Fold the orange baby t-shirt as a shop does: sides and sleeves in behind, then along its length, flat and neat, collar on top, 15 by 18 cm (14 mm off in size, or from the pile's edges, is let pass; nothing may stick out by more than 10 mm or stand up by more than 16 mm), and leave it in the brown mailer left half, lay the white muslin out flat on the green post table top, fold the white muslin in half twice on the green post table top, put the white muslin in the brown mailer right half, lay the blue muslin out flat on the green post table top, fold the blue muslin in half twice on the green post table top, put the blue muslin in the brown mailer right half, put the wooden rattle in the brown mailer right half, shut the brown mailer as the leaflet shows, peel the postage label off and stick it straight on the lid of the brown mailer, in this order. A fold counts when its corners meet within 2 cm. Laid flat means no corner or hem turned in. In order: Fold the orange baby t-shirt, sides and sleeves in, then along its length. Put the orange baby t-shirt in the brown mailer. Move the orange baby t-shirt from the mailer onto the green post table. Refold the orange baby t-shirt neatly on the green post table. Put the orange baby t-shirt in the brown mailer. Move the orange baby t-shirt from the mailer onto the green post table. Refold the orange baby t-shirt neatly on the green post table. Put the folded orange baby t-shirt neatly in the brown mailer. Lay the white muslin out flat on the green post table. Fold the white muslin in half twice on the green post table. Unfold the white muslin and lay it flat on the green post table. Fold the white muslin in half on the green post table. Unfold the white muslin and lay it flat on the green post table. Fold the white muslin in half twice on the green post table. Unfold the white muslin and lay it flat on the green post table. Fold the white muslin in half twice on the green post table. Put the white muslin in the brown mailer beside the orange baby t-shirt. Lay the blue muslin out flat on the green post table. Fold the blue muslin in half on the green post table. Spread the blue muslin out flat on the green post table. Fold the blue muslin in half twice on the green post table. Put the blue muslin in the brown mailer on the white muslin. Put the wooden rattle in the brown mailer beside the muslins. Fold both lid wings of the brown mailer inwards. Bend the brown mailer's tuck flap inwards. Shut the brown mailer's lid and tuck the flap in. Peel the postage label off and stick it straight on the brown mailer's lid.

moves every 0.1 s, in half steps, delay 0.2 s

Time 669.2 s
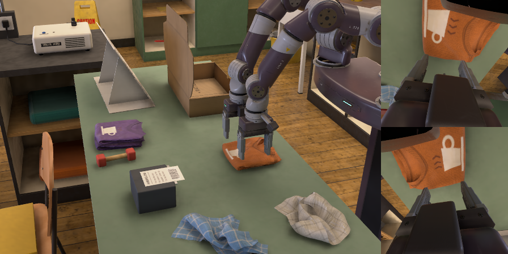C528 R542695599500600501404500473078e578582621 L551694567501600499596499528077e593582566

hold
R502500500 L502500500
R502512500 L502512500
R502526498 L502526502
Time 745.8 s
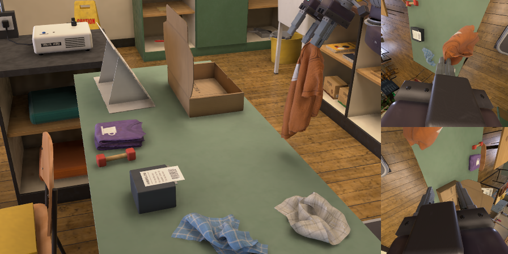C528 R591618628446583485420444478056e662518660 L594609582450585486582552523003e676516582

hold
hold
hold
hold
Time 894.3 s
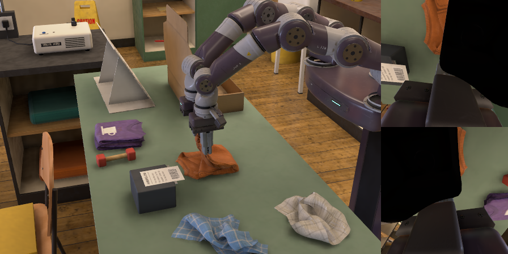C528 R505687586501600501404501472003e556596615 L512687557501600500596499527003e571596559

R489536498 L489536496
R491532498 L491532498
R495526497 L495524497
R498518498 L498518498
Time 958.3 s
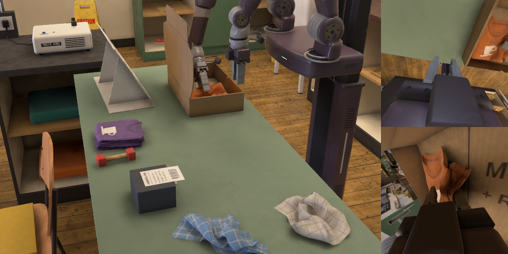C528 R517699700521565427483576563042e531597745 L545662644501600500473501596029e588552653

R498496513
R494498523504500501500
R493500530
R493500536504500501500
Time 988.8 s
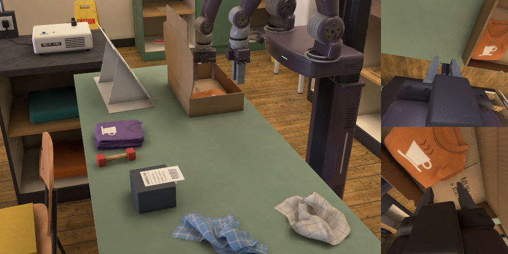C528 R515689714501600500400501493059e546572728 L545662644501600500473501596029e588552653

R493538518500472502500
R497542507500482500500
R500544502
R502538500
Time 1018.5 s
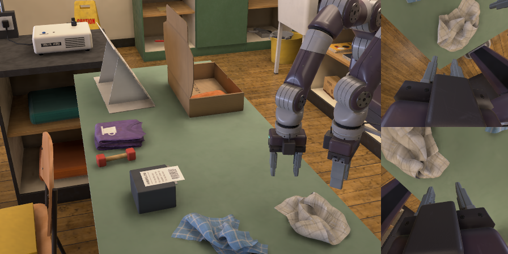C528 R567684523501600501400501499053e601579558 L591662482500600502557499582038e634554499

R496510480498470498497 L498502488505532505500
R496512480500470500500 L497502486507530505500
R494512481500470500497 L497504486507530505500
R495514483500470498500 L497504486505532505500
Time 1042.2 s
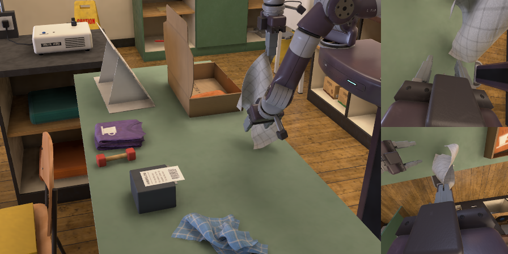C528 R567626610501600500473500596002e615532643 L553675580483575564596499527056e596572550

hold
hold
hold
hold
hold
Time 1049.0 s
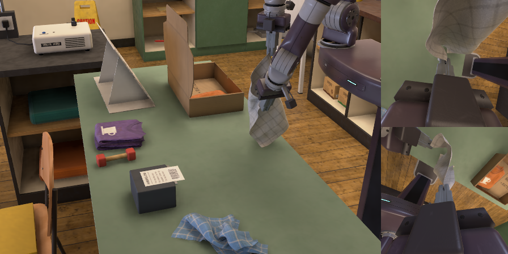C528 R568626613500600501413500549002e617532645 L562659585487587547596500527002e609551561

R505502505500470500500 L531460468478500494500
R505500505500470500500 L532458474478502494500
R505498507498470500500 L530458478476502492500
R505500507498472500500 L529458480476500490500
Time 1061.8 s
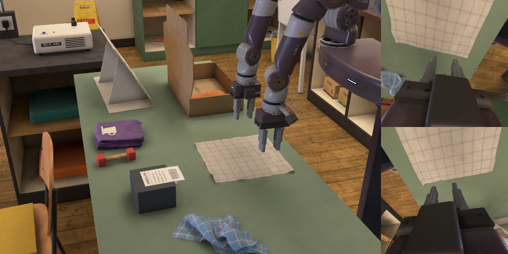C528 R550685615495600499404495474038e580565629 L565684560496600498596504527038e596564563

R556528516 L558528516
R554540514 L556540514
R547550513 L547548511
R530552509 L532550506
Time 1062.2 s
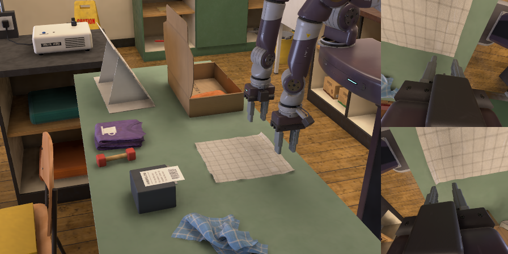C528 R562691619496600499404495474038e582568628 L577690563497600498596503527038e597567565

R513548504 L517548503
R505540503 L506540501
R502530502 L502530500
R502516500 L502516500
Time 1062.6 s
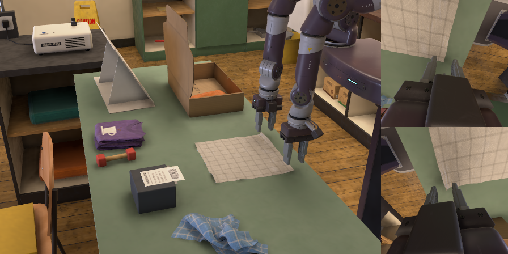C528 R568703620496600499404496474038e583578628 L583701565498600498596503527038e598577566

hold
hold
hold
hold
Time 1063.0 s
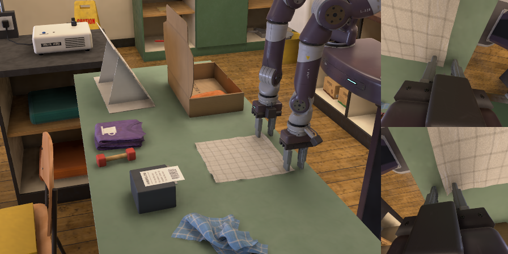C528 R568706620496600499404496474038e583580628 L583705564497600498596503527038e598580566

R500500498 L500504500
R501502496 L500506498
R501502496
R502502500
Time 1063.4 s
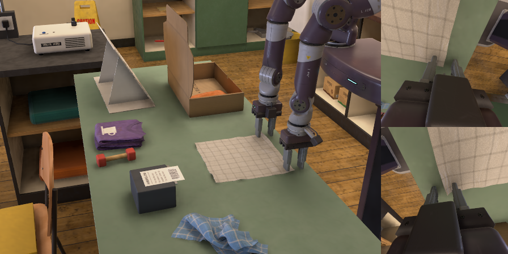C528 R568706620496600499404496474038e583581627 L583705564497600498596503527038e598580565

R502502502
R502504502500500500495 L500502502500500500495
R500504500 L498502500
R498502500500500500491 L496502499500500500494
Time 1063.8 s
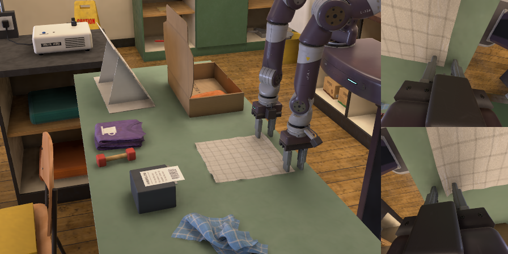C528 R568706619496600499404496474038e582581627 L582706564497600498596503527038e598581565

R491502498 L496502499
R492502500500500500495 L496502499500500500495
R491500498 L496500499
R494500499500500500495 L498502498500500500495
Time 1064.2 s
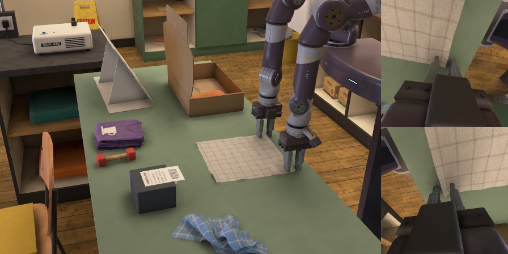C528 R567706619496600499404496474023e580581626 L581706564497600498596503527023e597581565

R496502499 L498502498
R498502498500500502495 L498502498500500500495
R496500499 L495500497
R496502499500500500496 L495502497498500500495
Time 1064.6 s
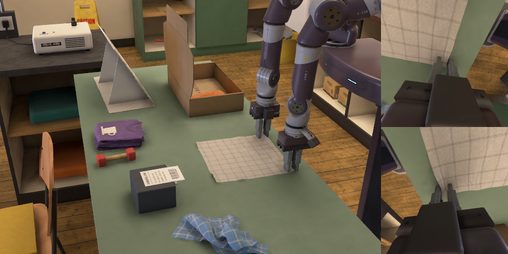C528 R565706619496600499404496474013e580581626 L580706564497600499596503526014e595581565

R496502499 L496502499
R496502499500500500495 L496502499500500500495
R494500499 L496502499500500498495
R496502501 L496500499
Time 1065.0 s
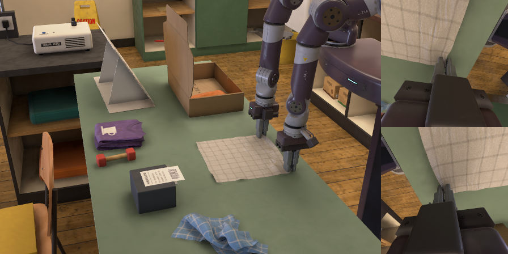C528 R564706619496600499404496474002e579581626 L579705563496600498596504526002e595581565

L498500498500500500500
hold
hold
hold
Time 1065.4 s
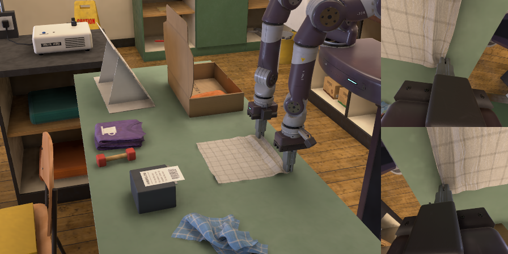C528 R563706618496600499404496474002e579581626 L578706563497600498596503526002e594581565

R498492498 L498492498
R496482499502500498500 L494482499500500498500
R494470499 L491470498
R491462498501500496500 L487464498502500498500
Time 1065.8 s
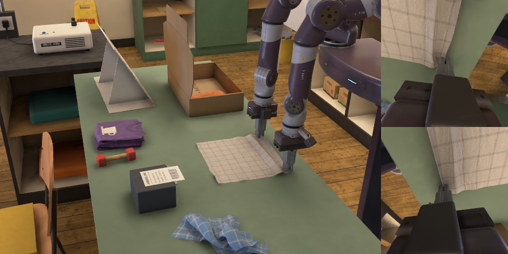C528 R563705618496600499404496474002e578579626 L577704563498600498596503526002e593579564

R489458496 L483460497502500498500
R483458495 L479458496501500496500
R477456494502500498500 L474458493
R472458491 L470460491
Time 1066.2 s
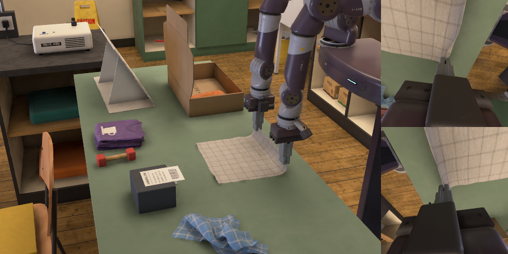C528 R559696617498600500404498474002e577571626 L573695562500600499596500526002e592571563

R466464490500500498500 L466464492500500498500
R464468491500500498500 L464468491
R461472489 L461474489
R459478487 L459478489
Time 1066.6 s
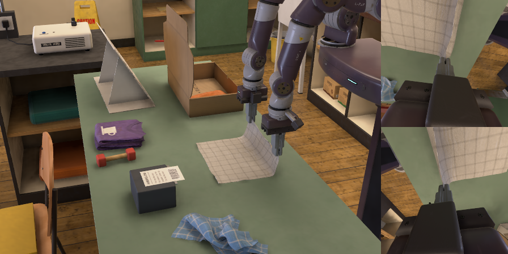C528 R552687615500600500404500474002e577566628 L566687560501600499596499526002e593567562

R457482488 L455480490
R453482487500500500500 L453484489
R453486487 L453490489
R455494486 L453494489
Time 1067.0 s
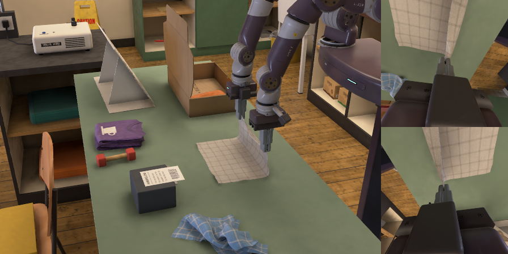C528 R542683612500600500404500474002e575567628 L556683557502600499596499526002e592567561

R455502488 L455500486
R455508488 L455508486500500502500
R455514488499500504500 L455516488
R455520488 L457522488
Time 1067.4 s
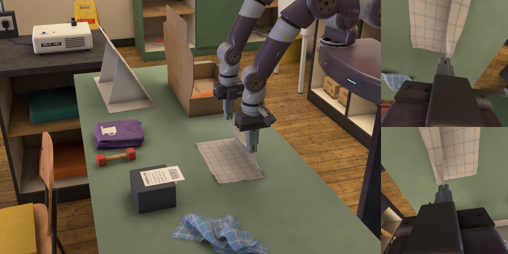C528 R531683610501600500404501474002e571572628 L545683554501600499596499527002e588572559

R457524488 L459524487499500504500
R461526489 L461526489
R463528489499500504500 L464528491499500504500
R466530490 L466530490499500504500
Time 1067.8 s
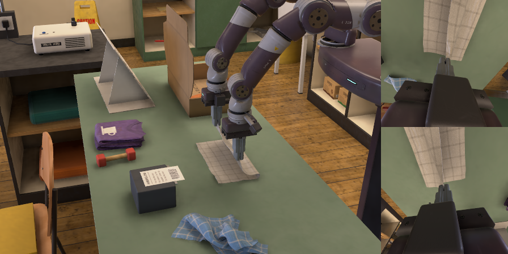C528 R521689607500600500404500474002e566582627 L535689552500600499596500526002e584582558

R468534492499500504500 L468534492499500504500
R468536492499500506500 L470538493499500506500
R474534493499500506500 L474536493499500506500
R480532494497500505500 L478532494
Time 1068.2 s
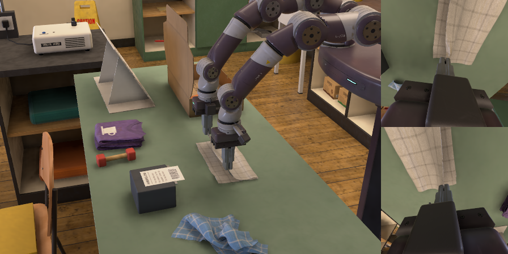C528 R513697605497600500404497474002e563593626 L527697550498600499596502526002e581594557

R485526495497500505500 L485526497499500504500
R489520498499500504500 L491520498
R496510499 L498510500499500504500
hold
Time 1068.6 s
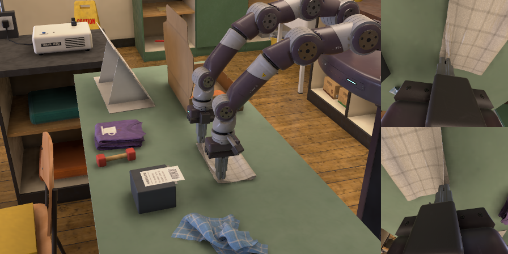C528 R509703604494600498404494474002e562601626 L523703549496600498596505526002e580602556

hold
L502498500
hold
hold
hold
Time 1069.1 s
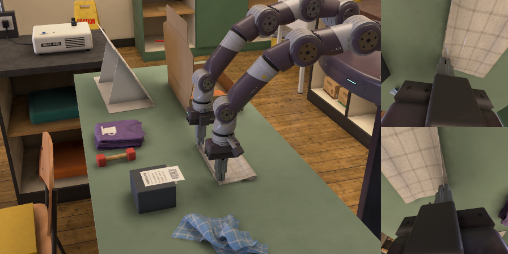C528 R509703603494600498404493474002e562601625 L523704549495600498596506526002e580602556

R507498505 L506496501500500498500
R509500506502500498500 L508494500501500496500
R509502506 L508496500
R507502503500500498510 L506500501500500500510
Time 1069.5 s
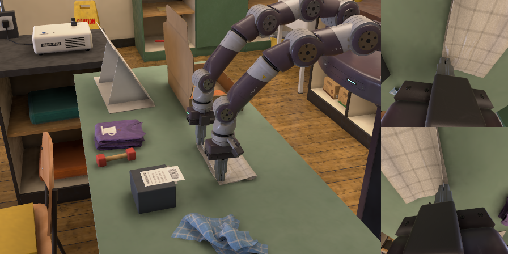C528 R510704604494600498404494474002e562601626 L524703549496600498596505526002e580602556

R502500500 L502500500
R496498499500500500514 L498498498500500500524
R491498498 L491498498
R489498498500500500512 L489498498500500500536
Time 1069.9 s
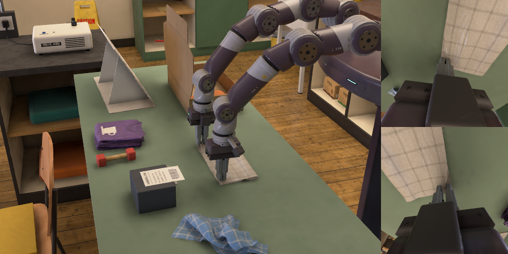C528 R510704604495600499404495474025e562602626 L524704548496600498596504527002e580602556

R489498498 L487498496
R487496498500500502500 L489496496
R487492496499500506500 L489494498499500506500
R489490496498500511500 L487488498496500511500
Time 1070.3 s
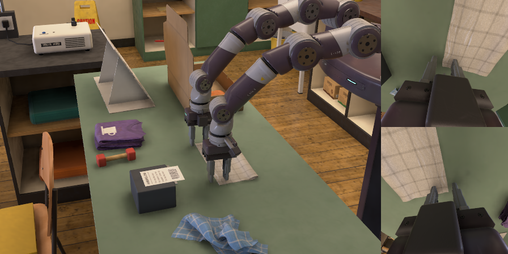C528 R507704603495600499404495474038e561605626 L521704548497600498596504527038e579606556

R491478498498500509500 L491478498496500509500
R494468499497500507500 L496470499
R500464500498500502500 L500464498500500502500
R506462501 L506462499
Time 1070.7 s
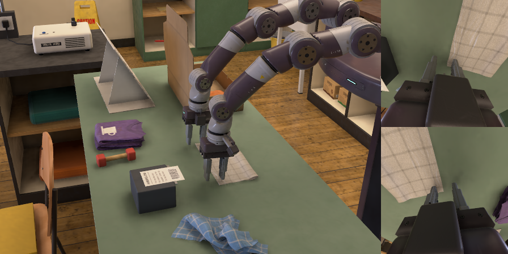C528 R504701603490599497404489474038e562600626 L518700547491599496596510526038e579601556

R513462504502500498500 L514464497500500498500
R519464505501500496500 L524466496501500496500
R523466506501500496500 L529466494501500496500
R526468509501500496500 L534466496501500496500
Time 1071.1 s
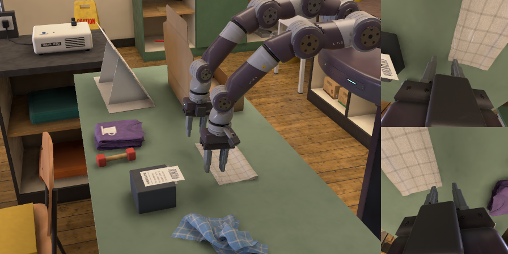C528 R506693603490599497404489474038e563592626 L520693546491600496596509526038e581593555

R530468509501500496500 L538468495501500496500
R530468509501500496500 L539468493501500496500
R528470509501500496500 L535472493501500496500
R526472507501500496503 L530474496501500496503
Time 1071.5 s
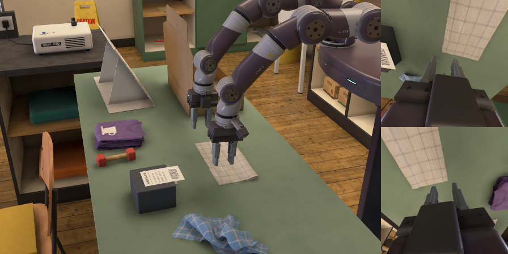C528 R511686605493600498404492474038e565583627 L527686545494600497596507526038e584582554

R520478506 L524480498
R513484504 L518484497
R507490503 L510490498500500498500
R504496501
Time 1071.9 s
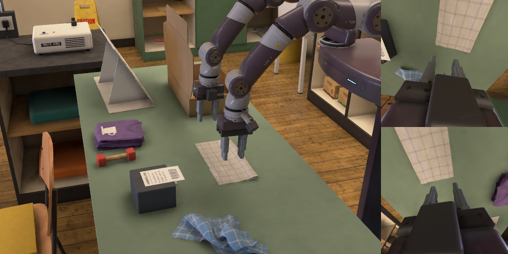C528 R516681606495600499404494474041e567577628 L533681544495600498596505526041e586576554

hold
hold
hold
hold
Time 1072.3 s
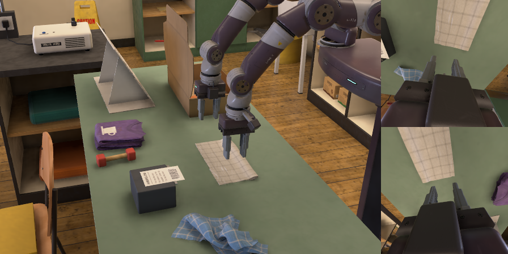C528 R516681606495600499404495474041e567577628 L533680544497600498596504526041e586576554

B504500500
B514500500
B527500500
B537500500
